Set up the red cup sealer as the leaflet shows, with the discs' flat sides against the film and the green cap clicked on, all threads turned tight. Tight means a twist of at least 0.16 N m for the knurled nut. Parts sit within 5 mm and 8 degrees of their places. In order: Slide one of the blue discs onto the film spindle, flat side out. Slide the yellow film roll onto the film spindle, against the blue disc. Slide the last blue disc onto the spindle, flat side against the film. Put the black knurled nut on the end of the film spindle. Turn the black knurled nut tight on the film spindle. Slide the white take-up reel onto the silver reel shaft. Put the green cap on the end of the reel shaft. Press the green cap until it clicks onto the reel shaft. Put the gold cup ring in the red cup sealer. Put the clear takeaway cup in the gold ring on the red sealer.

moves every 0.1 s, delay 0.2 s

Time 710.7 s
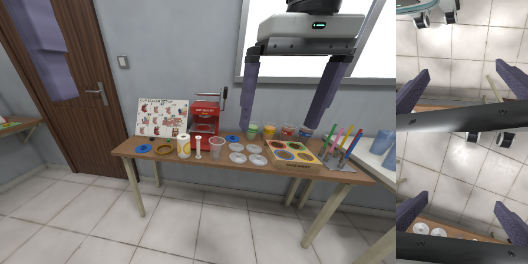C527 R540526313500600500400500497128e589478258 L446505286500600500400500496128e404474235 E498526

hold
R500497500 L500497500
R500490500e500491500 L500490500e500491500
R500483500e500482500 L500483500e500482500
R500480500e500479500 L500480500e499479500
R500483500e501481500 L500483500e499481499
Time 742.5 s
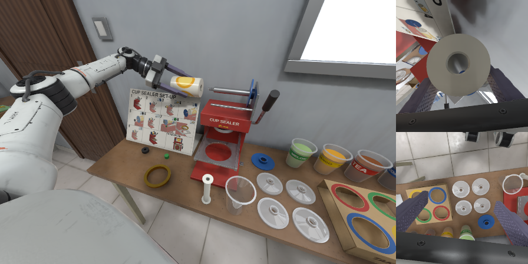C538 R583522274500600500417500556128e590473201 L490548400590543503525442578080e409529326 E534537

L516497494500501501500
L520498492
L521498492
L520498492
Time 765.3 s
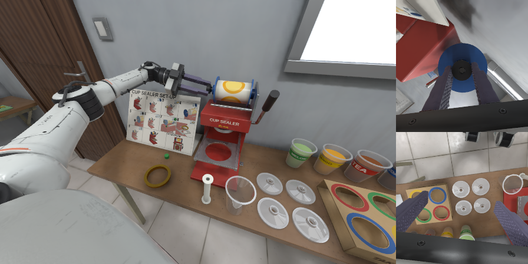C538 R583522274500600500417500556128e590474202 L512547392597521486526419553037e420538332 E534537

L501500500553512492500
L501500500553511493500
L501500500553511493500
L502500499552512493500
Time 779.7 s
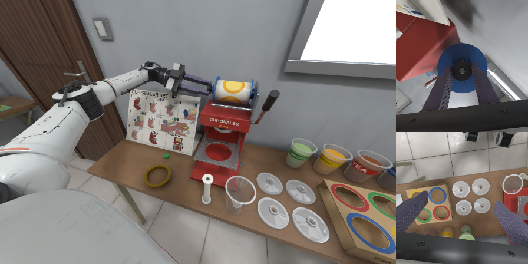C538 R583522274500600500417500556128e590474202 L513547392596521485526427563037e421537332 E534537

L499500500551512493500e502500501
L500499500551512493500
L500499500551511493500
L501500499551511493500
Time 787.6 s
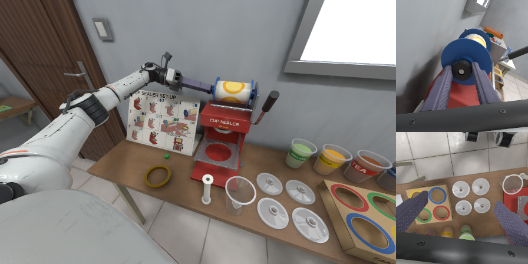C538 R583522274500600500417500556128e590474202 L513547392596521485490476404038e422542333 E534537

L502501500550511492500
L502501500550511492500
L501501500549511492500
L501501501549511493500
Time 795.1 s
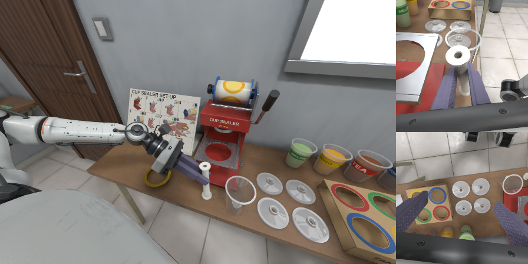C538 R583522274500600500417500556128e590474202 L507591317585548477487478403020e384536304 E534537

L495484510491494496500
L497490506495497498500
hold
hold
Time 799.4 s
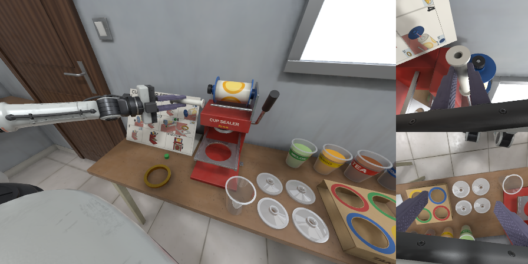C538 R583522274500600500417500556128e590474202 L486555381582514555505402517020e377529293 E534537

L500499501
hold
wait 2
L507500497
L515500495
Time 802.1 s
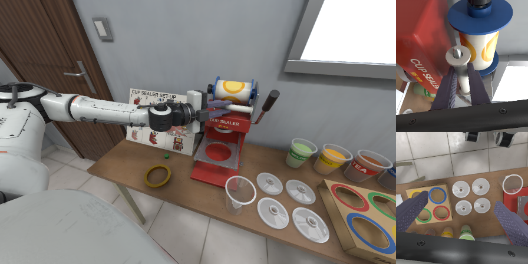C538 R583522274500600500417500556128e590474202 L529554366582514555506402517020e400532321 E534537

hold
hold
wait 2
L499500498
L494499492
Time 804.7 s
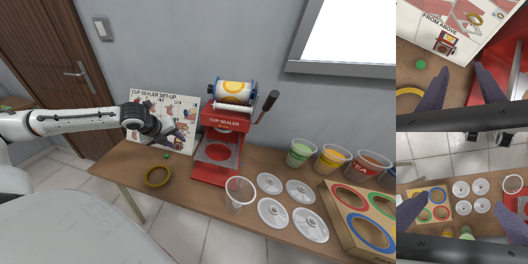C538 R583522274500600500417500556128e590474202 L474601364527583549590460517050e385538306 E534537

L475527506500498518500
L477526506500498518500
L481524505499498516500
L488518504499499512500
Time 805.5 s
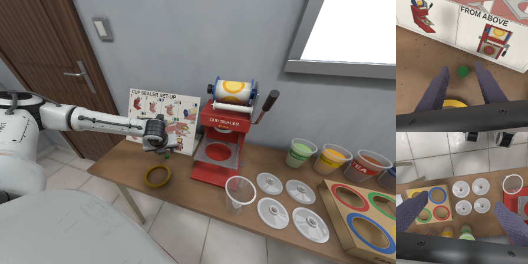C538 R583522274500600500417500556128e590474202 L459619368490587549598500521050e397535318 E534537

L500500500
L500505500
L500511501
L501513502
L500511502e501506502
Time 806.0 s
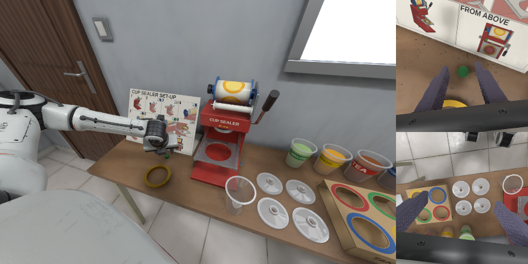C538 R583522274500600500417500556128e590474202 L459621368490587549598500521050e398535319 E534537

L500506501
hold
hold
L500500500500500500463
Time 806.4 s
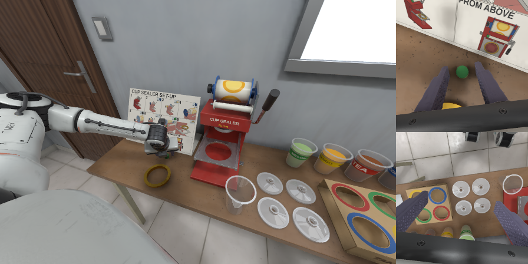C538 R583521274500600500417500556128e590473202 L459624369490587549598500521050e398536320 E534537

hold
hold
hold
hold
hold
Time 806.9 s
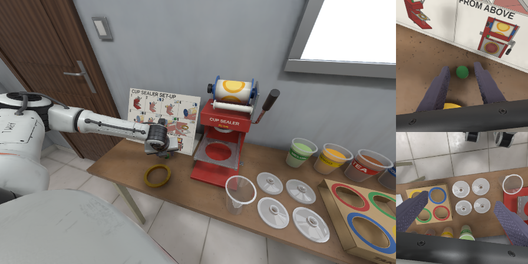C538 R583521274500600500417500556128e590473202 L459624369490587549598500521025e398536320 E534537

hold
hold
L501492500499500498490
L503482500498499495500
L507471501496499491500
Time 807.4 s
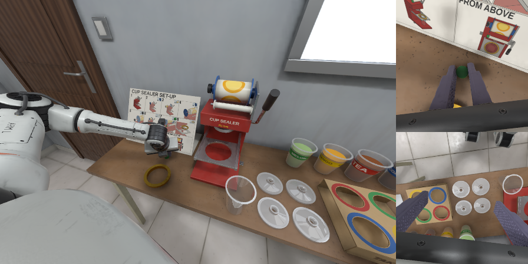C538 R583521274500600500417500556128e590473202 L459621369492587548598498521023e397536319 E534537

L512464502494499487500
L518460502492498485500
L522458502492498484500
L523457502492498484500
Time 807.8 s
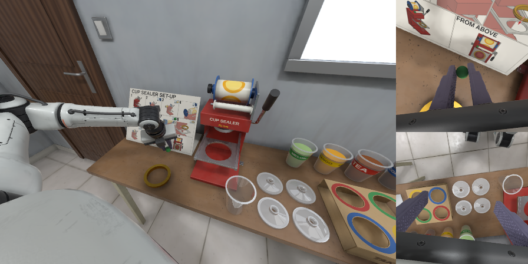C538 R583521274500600500417500556128e590473202 L464607370506591540596483524023e392535313 E534537

L524457502492498484500
L525457502493498484500
L525458501493497484500
L524459501492497485500
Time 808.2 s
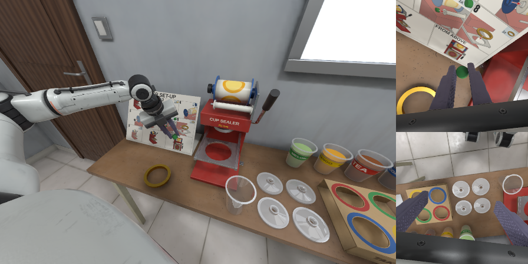C538 R583521274500600500417500556128e590473202 L475588371528591530588463530023e391533313 E534537

L524460501492498485500e505490504
L523463501492498484500
L523464501493498484500
L522467501493498484500
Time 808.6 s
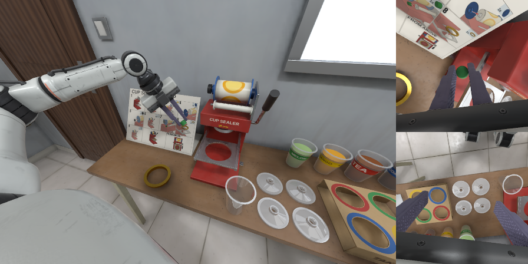C538 R583522274500600500417500556128e590474202 L487569371551584520574446540023e393530315 E534537

L521470502493498484500
L519474502492498484500
L518479501492497484500
L517485501493497484500
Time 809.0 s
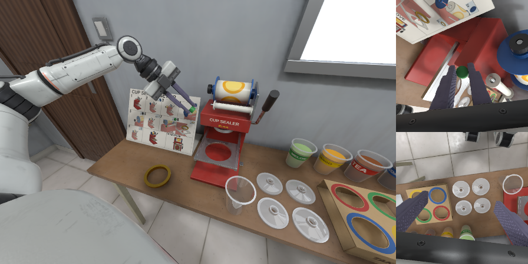C538 R583522274500600500417500556128e590474202 L496556372569571513558435549023e395529316 E534537

L515490502493498484500
L513495502492498484500
L512500501492497484500
L511504500493497484500
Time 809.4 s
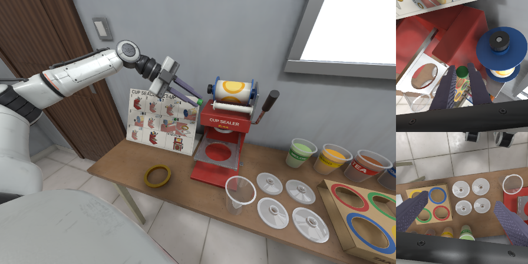C538 R583522274500600500417500556128e590474201 L503552372584553508539430559023e394532315 E534537

L511507500494498486500
L509506499495498489500
L507504499496499493500
L504502499498500497500
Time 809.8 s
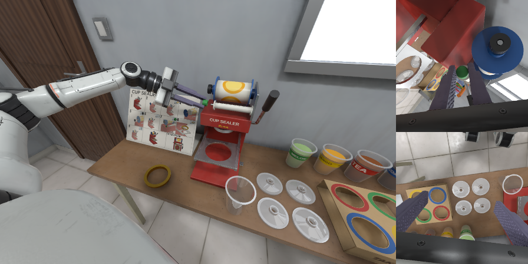C538 R583522274500600500417500556128e590474201 L507554372592538507524429566023e392535314 E534537

hold
hold
hold
L504500499
L508500498501499500500
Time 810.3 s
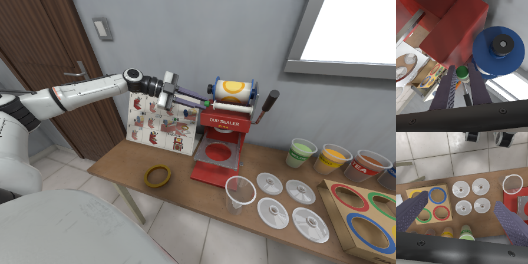C538 R583522274500600500417500556128e590474202 L508555372593536507522429567023e392535314 E534537

L509500497
L509500497500500500500
L509500497
L509500497
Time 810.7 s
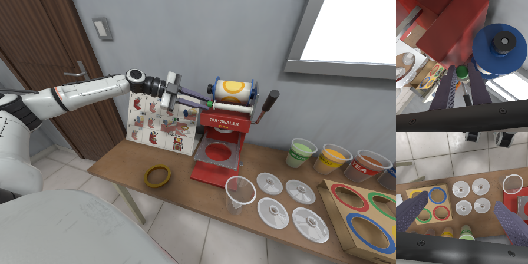C538 R583522274500600500417500556128e590474202 L512555371593536508522429567023e393535315 E534537

L512500495
L514500494
L515500494e506495504
hold
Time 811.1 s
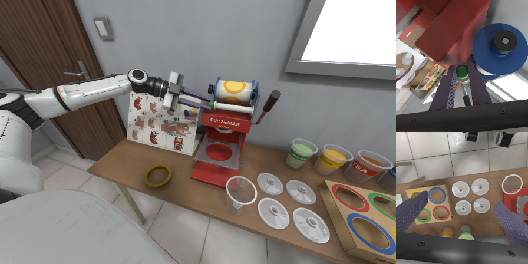C538 R583522274500600500417500556128e591474201 L513555371593536509521429567023e394535315 E534537

R503501499 L514499494
L512499494
R502501500 L511499495
L508499496
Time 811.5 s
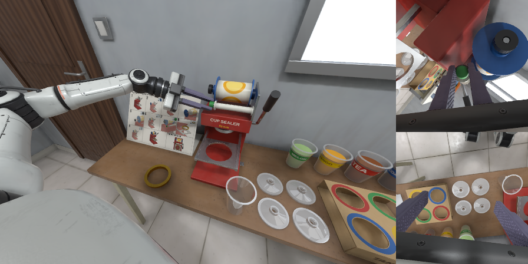C538 R583522274500600500417500556128e591474201 L513555371593536509521429567023e394534315 E534537

L504500497
L501500499
L498500500
L498500500
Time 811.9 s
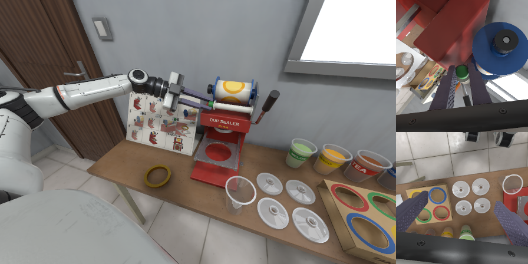C538 R583522274500600500417500556128e590474201 L512555371593536508521429567023e394534315 E534537

L498500501
hold
L499500500
hold
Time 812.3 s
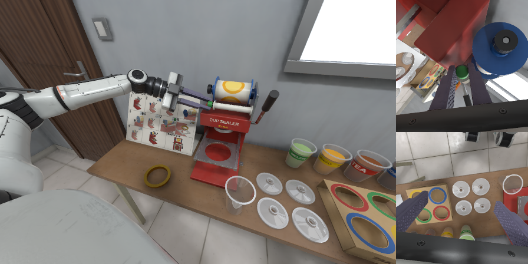C538 R583522274500600500417500556128e590474202 L512555371593536507522429567023e393534315 E534537

L502500499
L504500499500500500511
hold
hold
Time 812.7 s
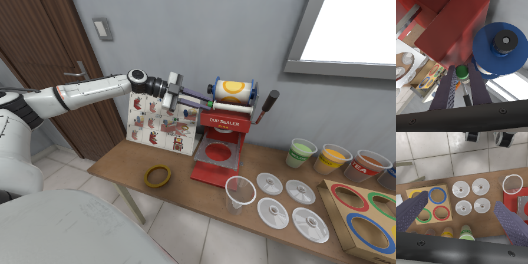C538 R583522274500600500417500556128e590474202 L512555371593536508522429567023e394534315 E534537

hold
hold
hold
L499500500
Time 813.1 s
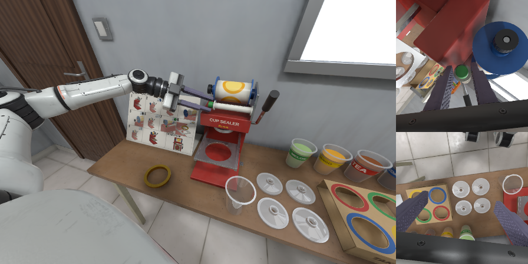C538 R583522274500600500417500556128e590474202 L512555371593536508522429567034e394534315 E534537

L494500502
L488501504
L487502506
L490502507
L495502504
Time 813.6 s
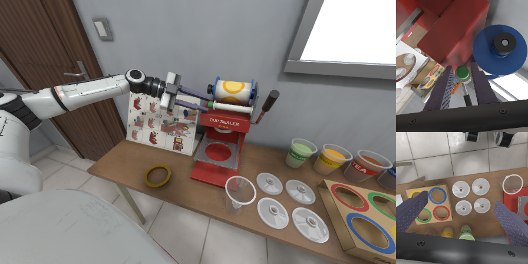C538 R583522274500600500417500556128e590474202 L508555372593536508522429567034e392535314 E534537

hold
hold
L500500500500500500466
hold
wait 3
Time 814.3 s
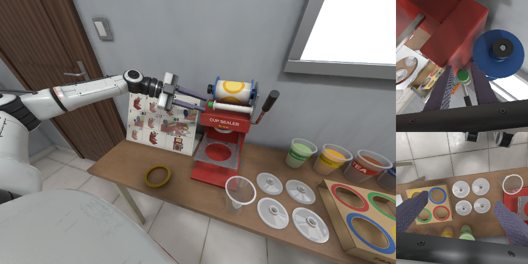C538 R583522274500600500417500556128e590474202 L507556373593536508522429567034e392535314 E534537

hold
L501500500
L503500499
L505500498
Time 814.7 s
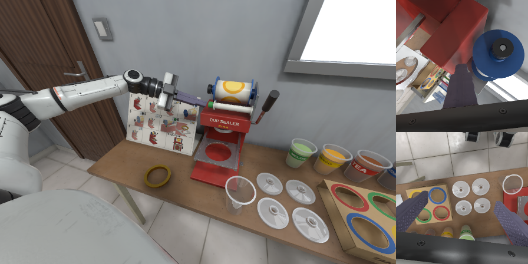C538 R583522274500600500417500556128e590474202 L507556373593536507522429567000e392535314 E534537

L505500498
L504500499
L503500499
L502500499
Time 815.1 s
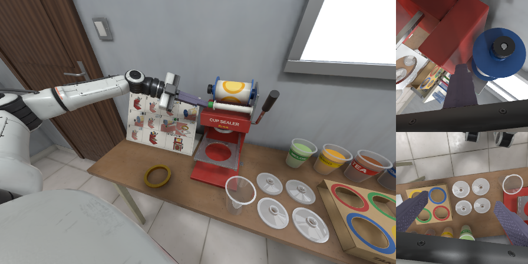C538 R583522274500600500417500556128e590474202 L509556373593536508522429567000e393535315 E534537

hold
hold
L505500498
L509500497
L512500495
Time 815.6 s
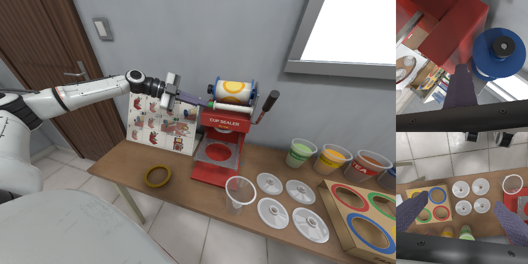C538 R583522274500600500417500556128e590474201 L510556373593536508521429567000e393535315 E534537

L514500493
L514500492
hold
hold
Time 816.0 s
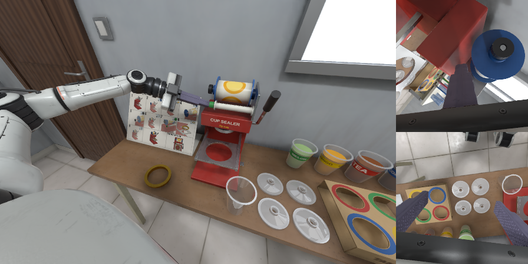C538 R583522274500600500417500556128e591474201 L511556373593536510520429567000e394535315 E534537

hold
L508500493
L504500496
L500500499
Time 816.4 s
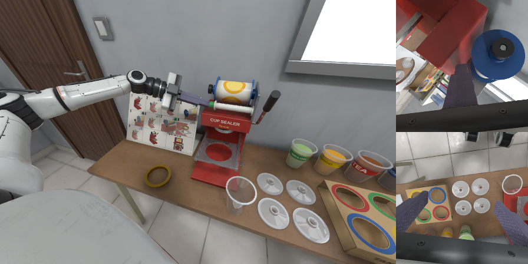C538 R583522274500600500417500556128e590474201 L510556373593536509521429567000e394535315 E534537

L497500501500501500534
L497500502
L497500501
hold
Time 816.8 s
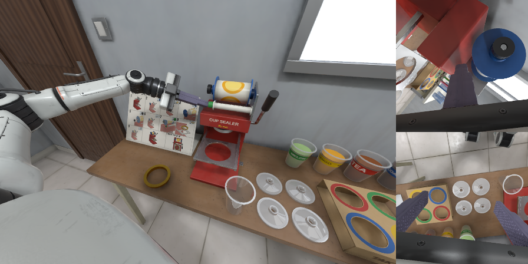C538 R583522274500600500417500556128e590474202 L509556374593536508522429567000e393535315 E534537

R500500501
hold
R500500499 L501500500
R500500499 L503498497
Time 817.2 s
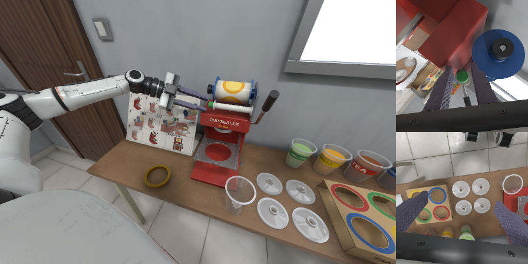C538 R583522274500600500417500556128e590474202 L508556374593536508522429567034e393535315 E534537

L506497493500501500500
L507498494
L508499495
hold
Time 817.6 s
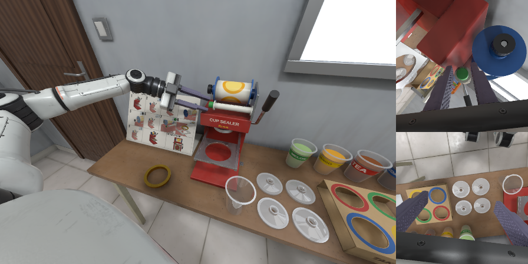C538 R583522274500600500417500556128e590474202 L510555372593536507522429567034e393535315 E534537

L502500499500500499500
hold
L500500500500500500480
hold
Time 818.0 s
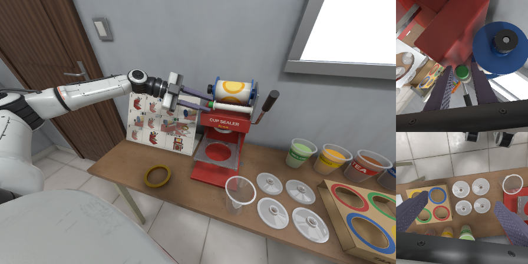C538 R583522274500600500417500556128e590474202 L512555371593535507522429567034e394535315 E534537

hold
hold
hold
hold
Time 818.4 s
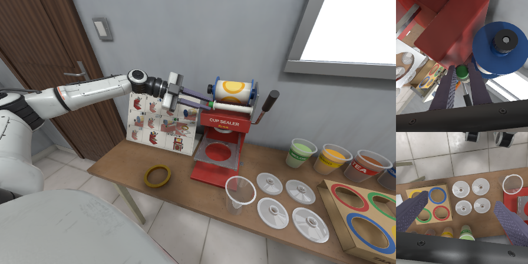C538 R583522274500600500417500556128e590474202 L512555371593535507522429567023e393535315 E534537

hold
hold
L499500500
L498500500
hold
hold
L498500500499500500511
hold
L498500500500500500500
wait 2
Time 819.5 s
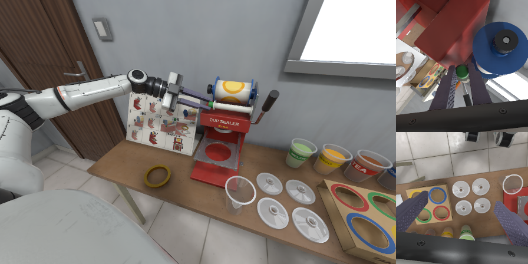C538 R583522274500600500417500556128e590474202 L512555371593535507522429567023e393535315 E534537

hold
L498499500
L491496500
L483494499499499501500
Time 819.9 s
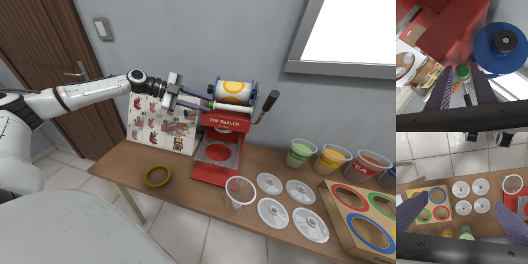C538 R583522274500600500417500556128e590474202 L511555371593535507522429567034e393535315 E534537

L476495497497497506500
L472498496495495510500
L470504493493493513500
L468511491492492514500
